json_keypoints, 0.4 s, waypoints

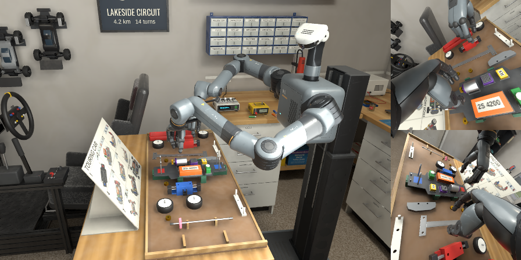R 533 -135 135, 0 0 -100, 58 82 0, 23, tips 17 19 124, 26 74 125, 6 44 75, -13 40 66. L 626 49 149, 0 9 -100, -27 96 9, 41, tips 17 -18 123, 26 -75 124, 6 -76 125, -13 -40 66. Base. Camera 670 1166 737, -10 -91 -41, -99 10 1
{"right": {"points": [533.4, -135.0, 255.0, 520.6, -152.8, 135.0, 545.5, -117.6, 134.9], "thumb": [16.9, 19.2, 123.5], "index": [26.0, 73.9, 125.1], "middle": [5.6, 43.8, 75.0], "ring": [-13.1, 39.9, 66.4]}, "left": {"points": [626.3, 38.2, 269.0, 617.4, 78.7, 152.3, 634.1, 19.9, 146.7], "thumb": [16.6, -17.6, 123.2], "index": [26.1, -75.5, 124.4], "middle": [5.6, -75.6, 125.0], "ring": [-13.1, -40.1, 66.3]}, "base": [0.0, 0.0, 0.000]}

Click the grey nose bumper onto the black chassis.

{"right": {"points": [533.4, -134.8, 254.9, 520.6, -152.7, 135.0, 545.7, -117.4, 134.8], "thumb": [17.0, 19.7, 123.5], "index": [25.9, 73.9, 125.0], "middle": [5.6, 44.1, 74.9], "ring": [-13.3, 40.5, 65.8]}, "left": {"points": [656.4, 82.8, 284.3, 631.2, 109.8, 166.0, 675.0, 66.1, 162.9], "thumb": [16.7, -17.6, 123.2], "index": [26.2, -75.5, 124.4], "middle": [5.6, -75.5, 125.0], "ring": [-13.3, -40.1, 66.4]}, "base": [-0.1, 0.0, 0.000]}
